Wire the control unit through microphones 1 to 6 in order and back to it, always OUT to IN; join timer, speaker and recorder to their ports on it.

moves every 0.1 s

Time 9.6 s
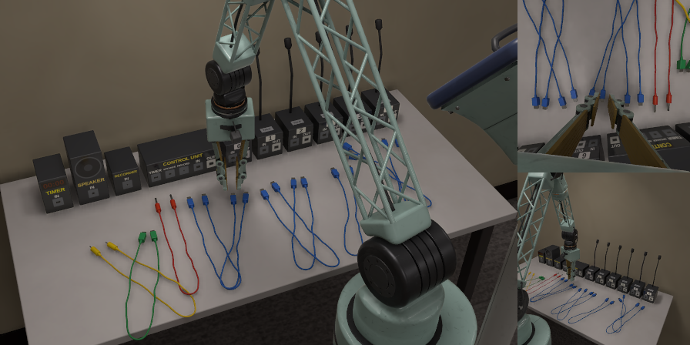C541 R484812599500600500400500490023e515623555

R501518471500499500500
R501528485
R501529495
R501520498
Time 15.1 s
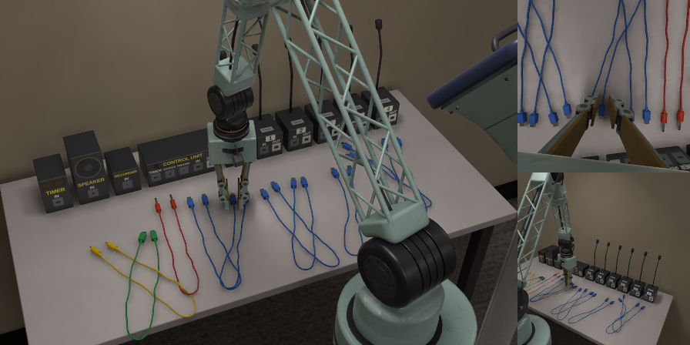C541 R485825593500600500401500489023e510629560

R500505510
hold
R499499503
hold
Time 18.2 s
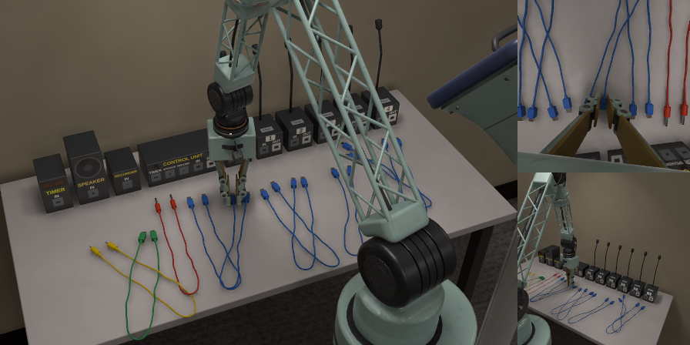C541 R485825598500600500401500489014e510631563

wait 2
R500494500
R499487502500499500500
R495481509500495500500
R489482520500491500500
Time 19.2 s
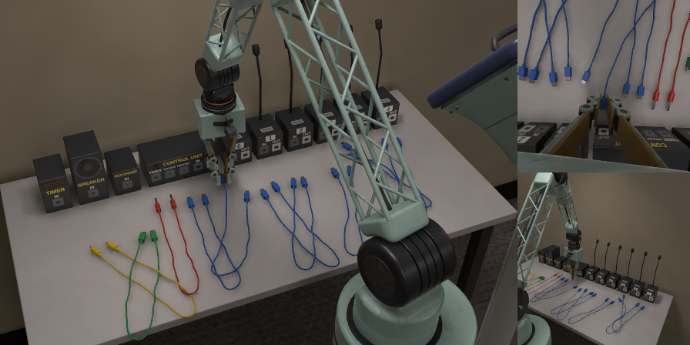C541 R476818613501600498405500469014e510632565

R486502527502492501500
R491501519
R496500509502499501500
hold
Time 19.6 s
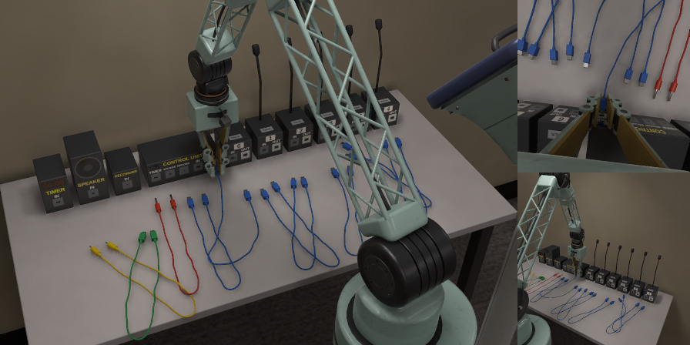C541 R472818622500600499407500463014e509636569

hold
hold
hold
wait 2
R499500501
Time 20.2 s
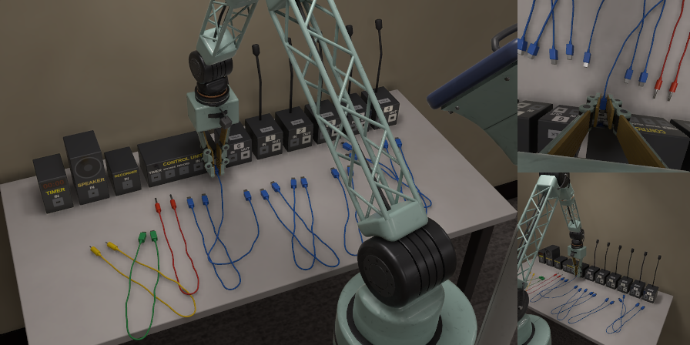C541 R472818622500600500407500462014e509635568

R499501503
R499501504
R498500505
R498499505
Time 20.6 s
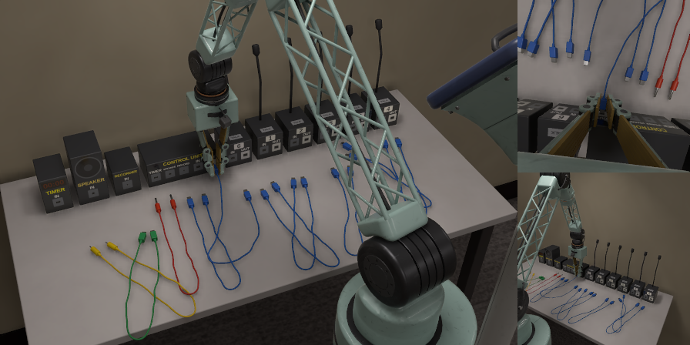C541 R472819623500600500407500463014e509636569

R498500505
R498500504
R498500505
R498500505501500500500
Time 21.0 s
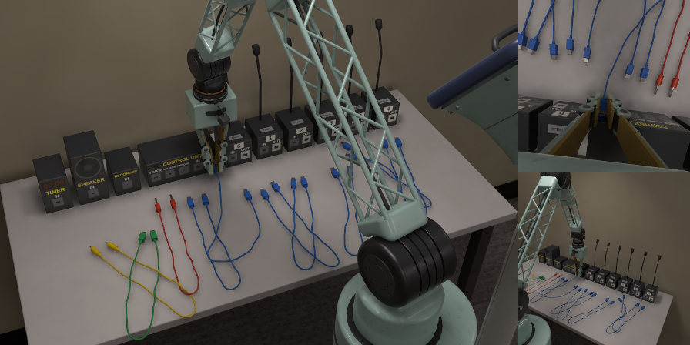C541 R471819625500600500407500463014e508637570

R497500506
R497500506502500501500
R497500506
R497500506
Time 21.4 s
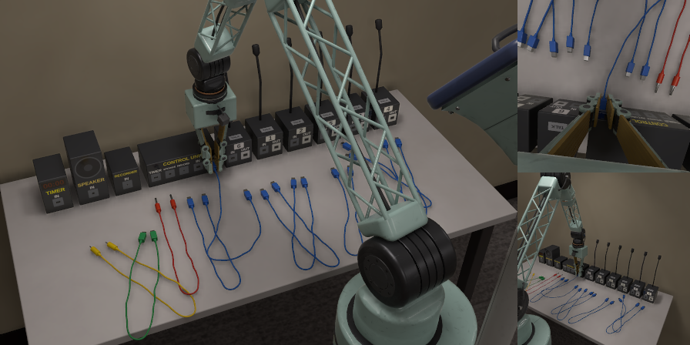C541 R470819626500600500407500462014e508637570

R497500507
hold
R497500506502500501500
hold
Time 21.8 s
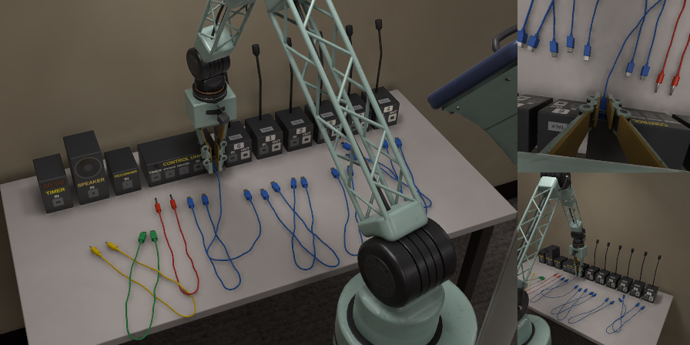C541 R470819626500600500407500462014e508637570

hold
R499500503501500501500
R500500500
R500500499500500500500
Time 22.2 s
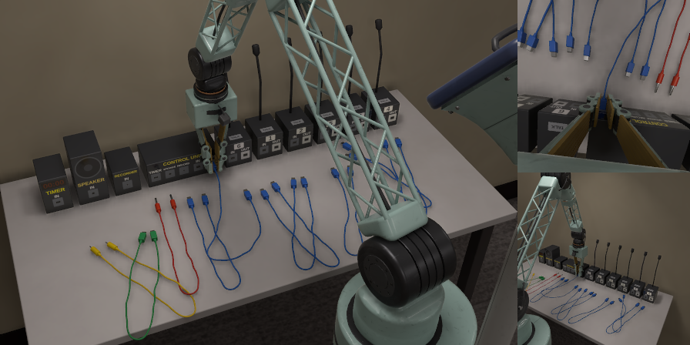C541 R470819626499600501407499462014e509637570

hold
hold
R500500500500500500516
hold
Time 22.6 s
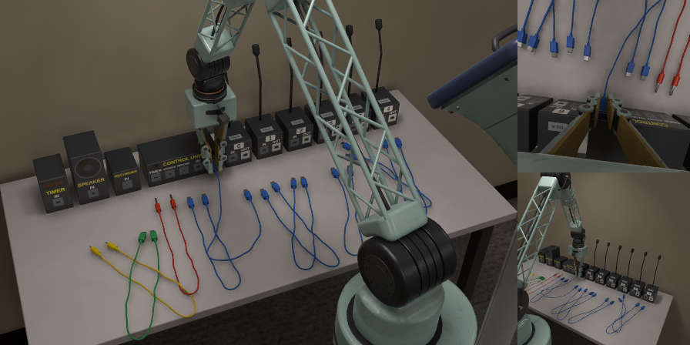C541 R470819626500600500407500462014e508637570

hold
hold
hold
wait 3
R501493498
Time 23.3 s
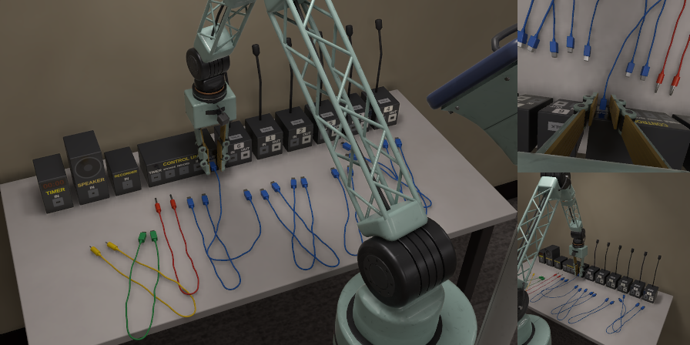C541 R470819626500600500407500462030e508637570

R503486496500500500490
R509479490
R518480485
R529487478
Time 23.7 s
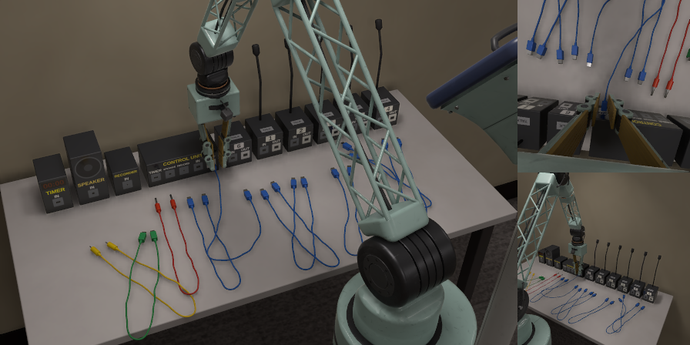C541 R474812622500600501407500462020e512631565

R537496474500501500500
R537502474
R533502478
R525502484
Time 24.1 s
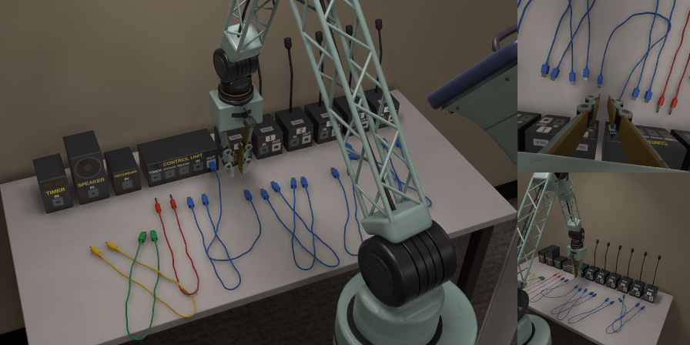C541 R489811612499600502407500463020e520624560

R517502489
R508500494
R503501498
hold
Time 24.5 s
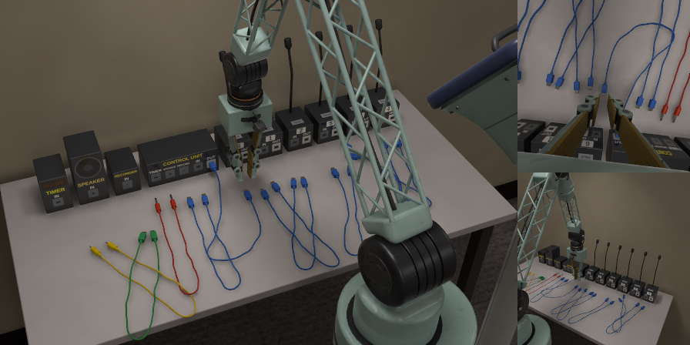C541 R493811609499600501407500463020e522623560

hold
hold
hold
hold
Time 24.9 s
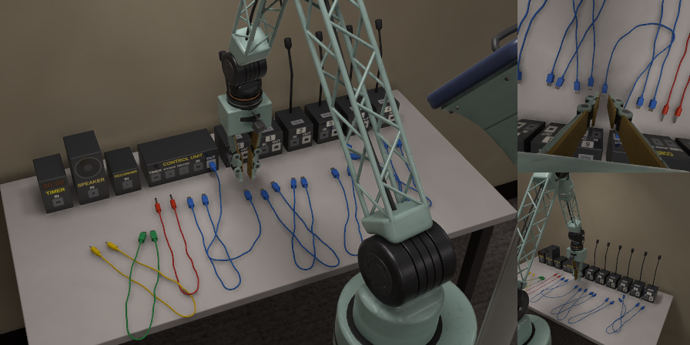C541 R493811609500600501407500463020e522623560

R502503493499501500500
R505508486
R506519484
R505529488
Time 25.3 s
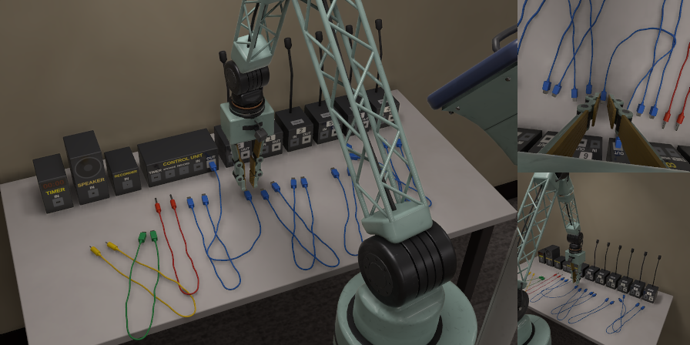C541 R495817604500600500407500464020e521624561

R503531494500501500500
R501523497
R500511499
R500504500
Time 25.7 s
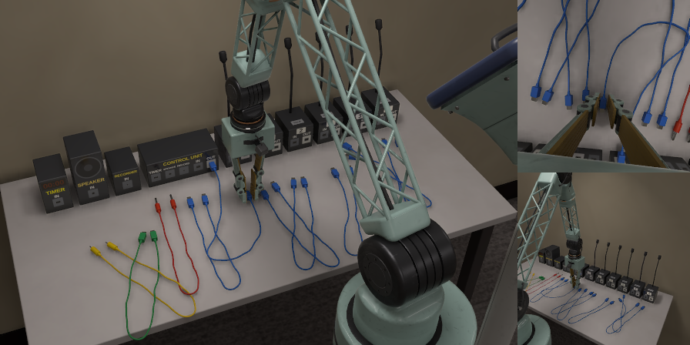C541 R495825603500600500406500465020e517630567

hold
R500500501500500500479
R500500500
hold
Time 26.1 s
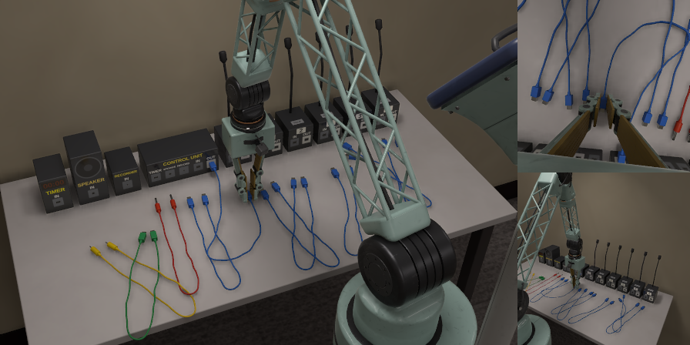C541 R496825603500600500406500465015e517630567

hold
hold
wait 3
R500492500
R500483502
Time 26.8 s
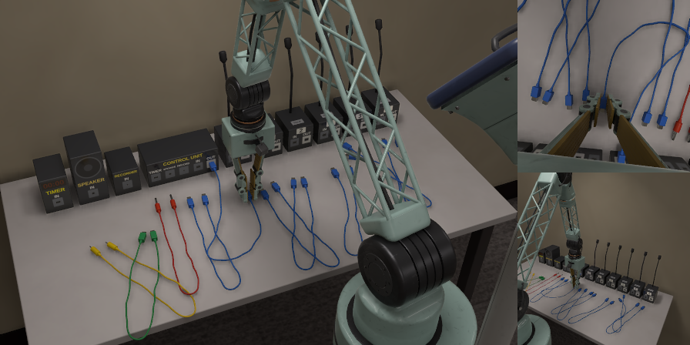C541 R495824603500600500406500465014e518629566

R504472508500499500500
R508469517
R515476531
R519489543
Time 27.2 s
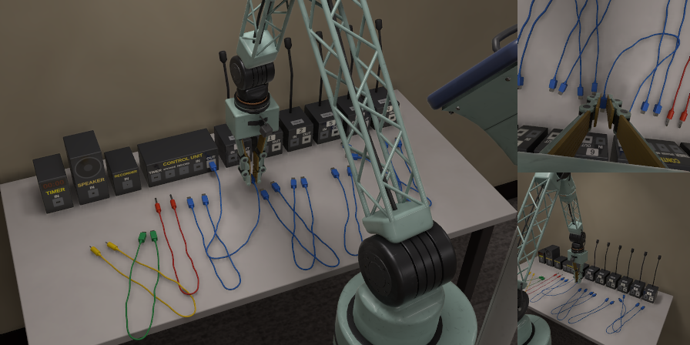C541 R499812610500600500407500464014e525623562

R523498551500499499500
R523501551
R521506547502499499500
R516512541
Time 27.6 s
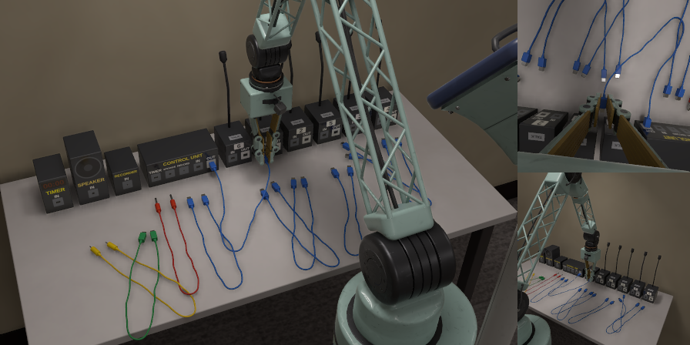C541 R508813630500600498407499463014e532628573

R508515528
R502517516
R500511505
R499505502
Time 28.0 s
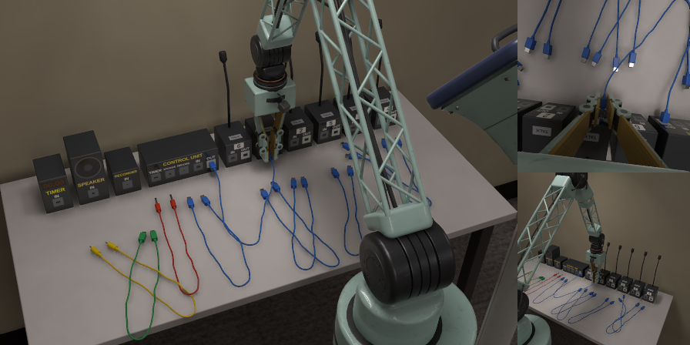C541 R510818638500600499407500462014e532634579

hold
hold
hold
hold
hold
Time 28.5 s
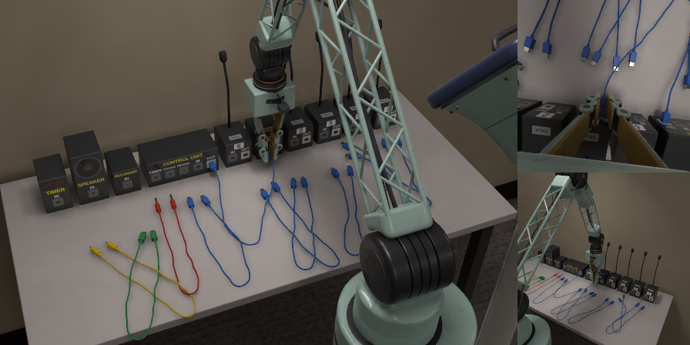C541 R509818638500600500407500462014e532634579

R500500501
R500500502
R499500504
R498500504
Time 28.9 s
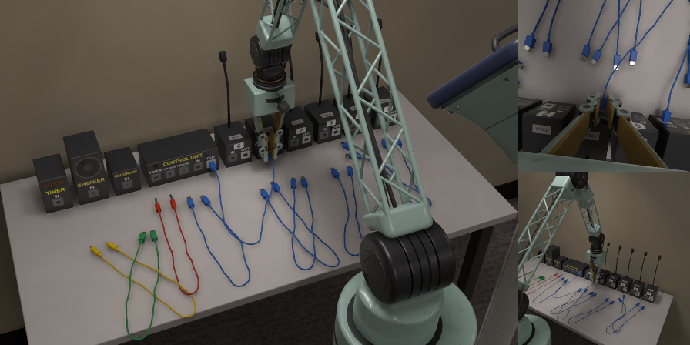C541 R509818639500600500407500462014e532634579

R498500505
R498500505
R498500506500500501500
R498500504
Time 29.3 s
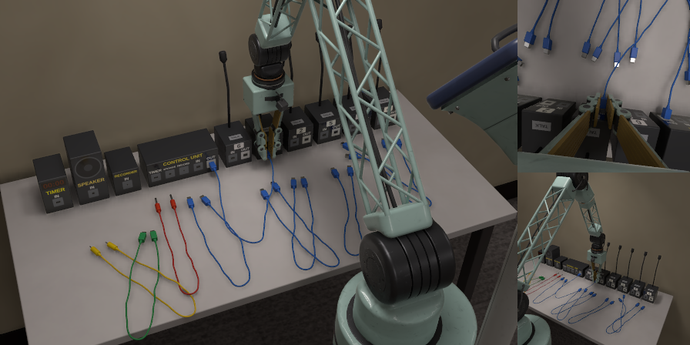C541 R509818641500600499407500462014e532635581

R498500504
R498500505501500500500
R498500506502500500500
R498500506502500501500
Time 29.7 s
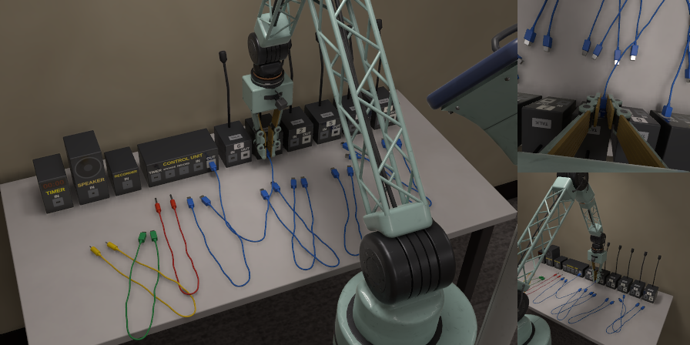C541 R508818642500600499407500462014e532636581

R498500505
hold
hold
R499500502
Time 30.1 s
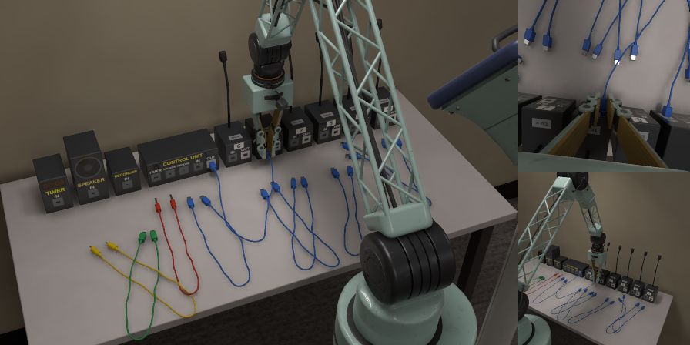C541 R508818642500600500407500462014e532636581

R500500500500500501500
R500500499
R500500499500500500500
hold
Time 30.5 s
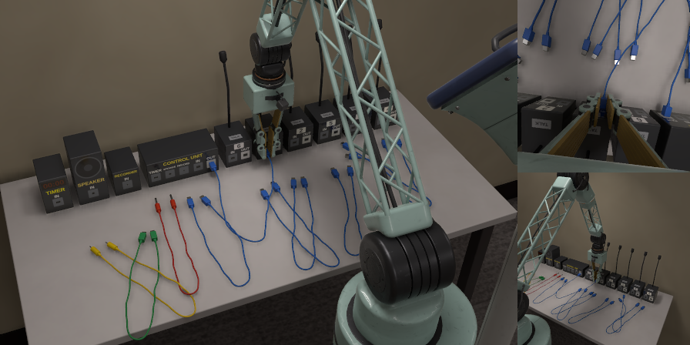C541 R508819642499600500407500462014e532636581

hold
hold
R500500499500500500516
R500500500500500500500
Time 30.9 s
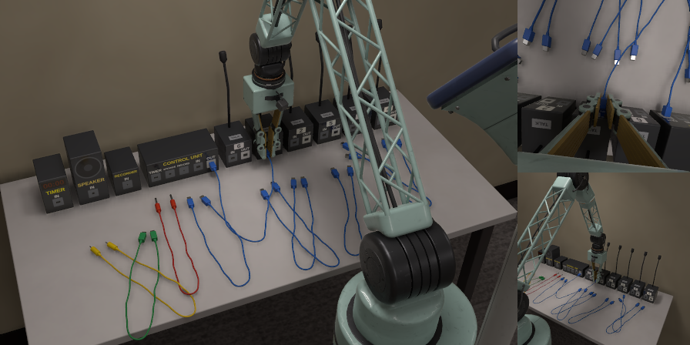C541 R508819642499600500407500462019e532636581

hold
hold
hold
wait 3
R501493498
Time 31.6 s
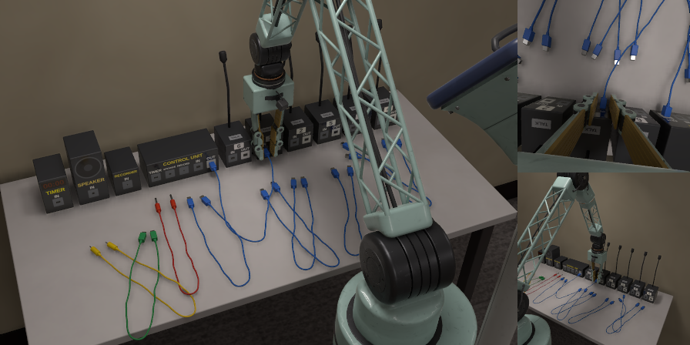C541 R508818642499600500407499462030e532636581

R503486495500501500490
R509480488500505500500
R516480482500511500500
R524487474500515500500
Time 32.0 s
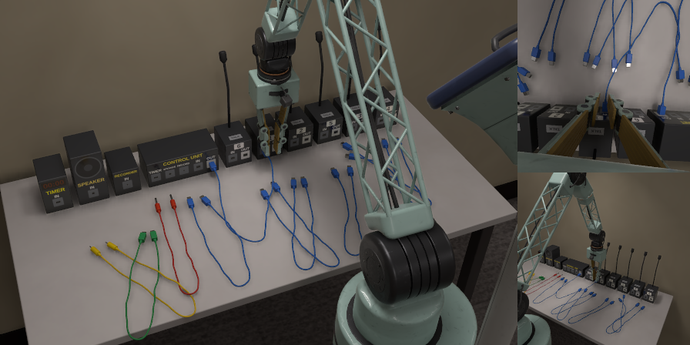C541 R513811636499600501404499472020e536629575

R528496471499517499500
R529503470499516499500
R526502472499515499500
R522502478499512499500
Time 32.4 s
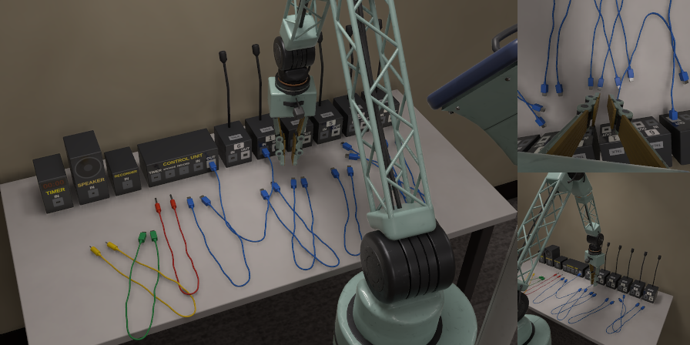C541 R524811624499600501400499494020e542623570

R514501486498508499500
R507501493498504499500
hold
hold
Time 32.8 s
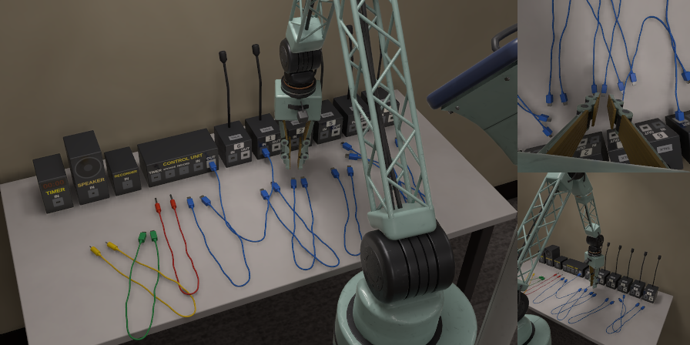C541 R527811622499600500400499500020e544622569

hold
R500500500
hold
hold
R500500494
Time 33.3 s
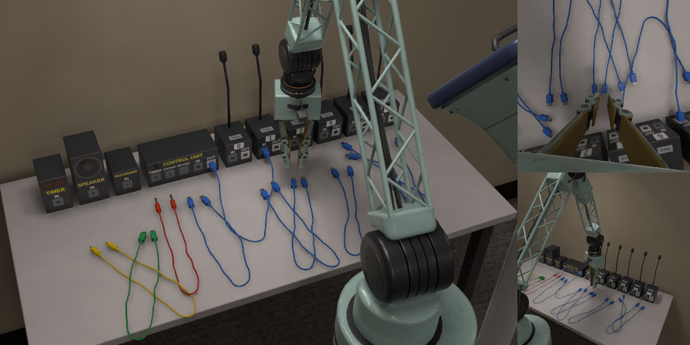C541 R527811621500600500400500500020e544622569

R500501487
R500506479
R499514477
R499524484
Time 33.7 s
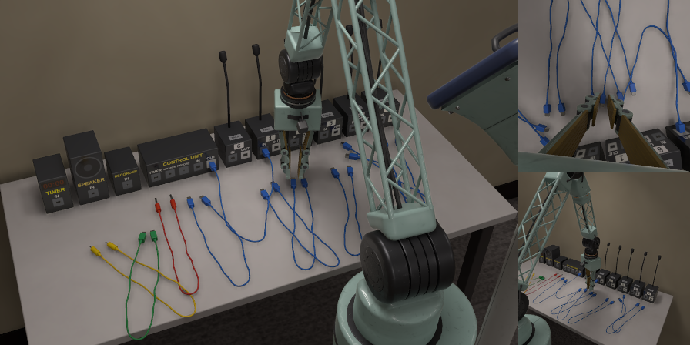C541 R527815613500600500400500500020e542622568

R500529493
R501526499
R500517500
R500508501
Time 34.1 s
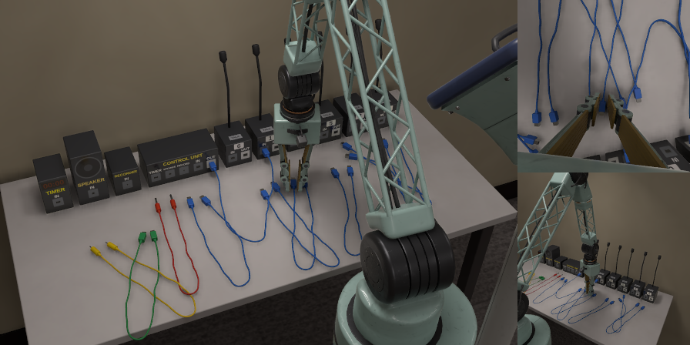C541 R527825613500600500400500500020e539628575

hold
hold
R500500500
R500501500500500500479
hold
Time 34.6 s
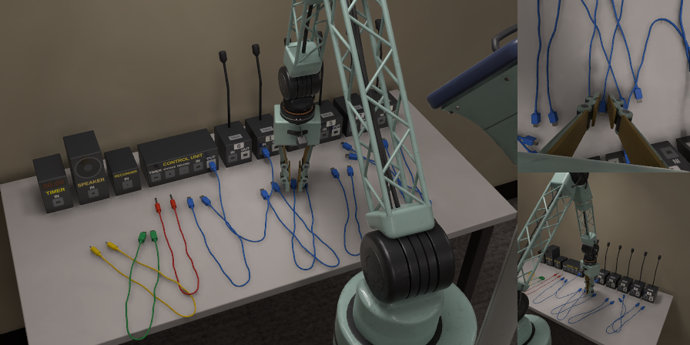C541 R527825613500600500400500500020e539629576

hold
hold
hold
hold
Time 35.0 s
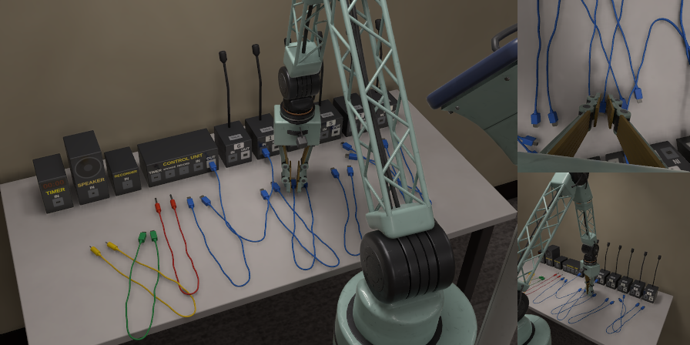C541 R527825613500600500400500500014e539629576

hold
hold
R500491500
R499482501500498500500
R498470508500492500500
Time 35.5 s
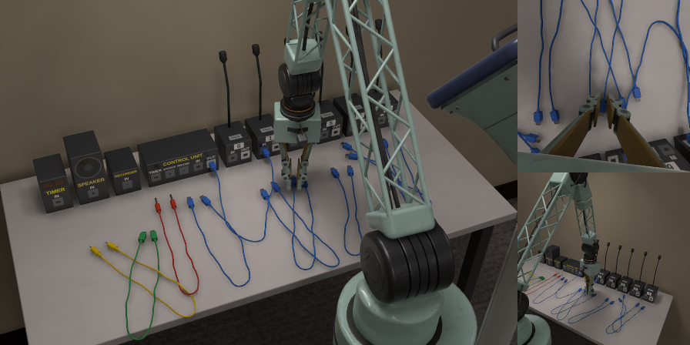C541 R527822613500600500400500499014e540627573

R495467519500487500500
R492476534499484500500
R488492548500482500500
R487506551500482500500
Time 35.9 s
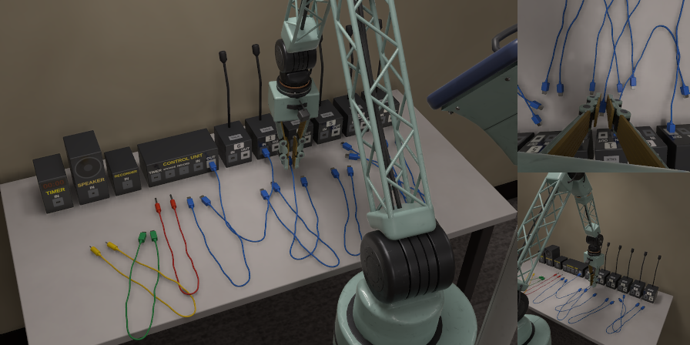C541 R524812625500600499403500477014e542625571

R488511545501484500500
R491516531502490500500
R494517517
R497511506
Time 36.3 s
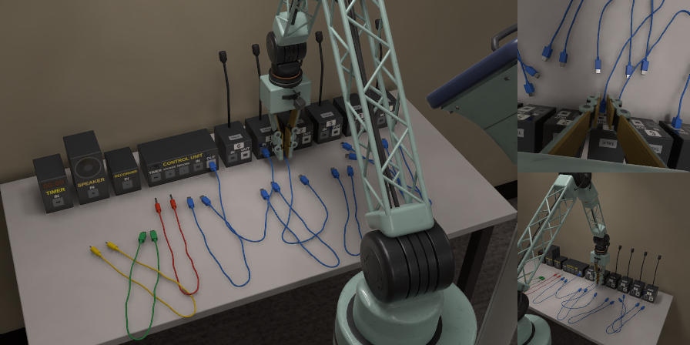C541 R520817639501600498407500462014e539633581

R499505501502500501500
hold
hold
hold
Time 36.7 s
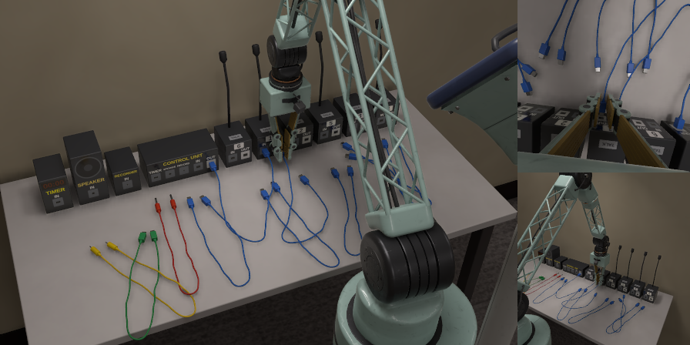C541 R520819639500600500407500462014e539633581

hold
hold
R500500501
R499500503
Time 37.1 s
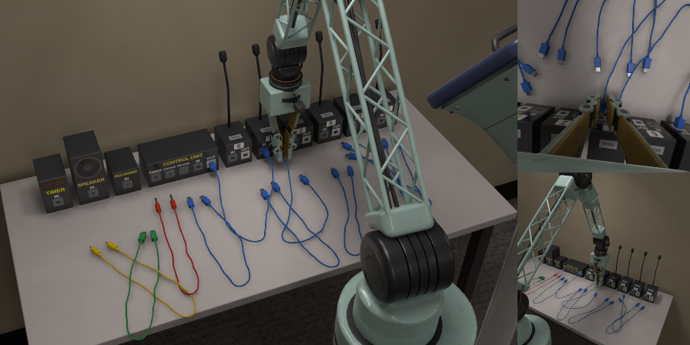C541 R520819639500600500407500462014e539633581

R498500504
R498500504
R498500504
R498500504
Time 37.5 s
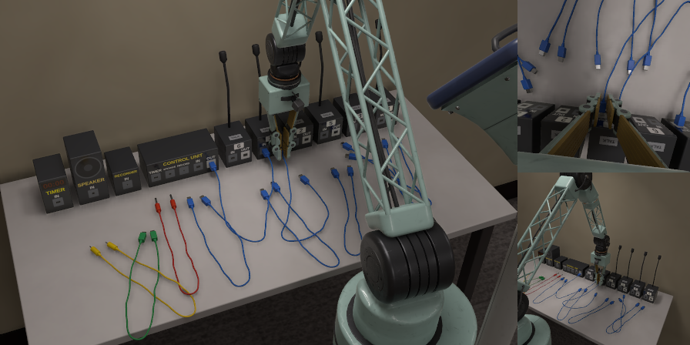C541 R519819641500600499407500462014e538634582

R498500505
R498500505
R498500506
R498500506501500500500
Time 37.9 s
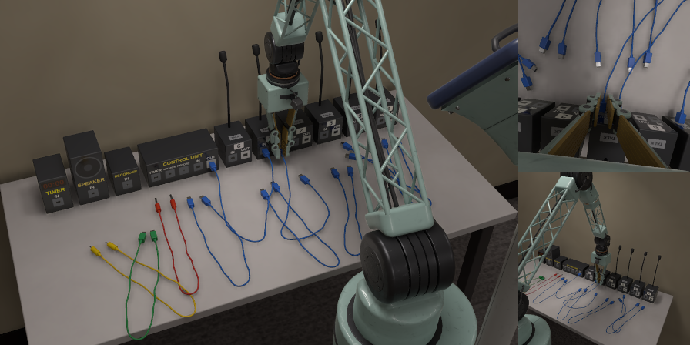C541 R518819643500600499407500462014e538635582

R498500506502500500500
R498500505502500501500
R497500506502500501500
hold
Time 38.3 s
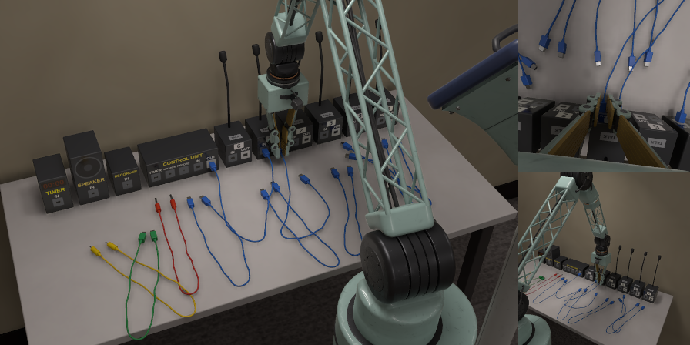C541 R518819643500600500408500462014e538635582

hold
R499500503
R500500500500500501500
R500500499
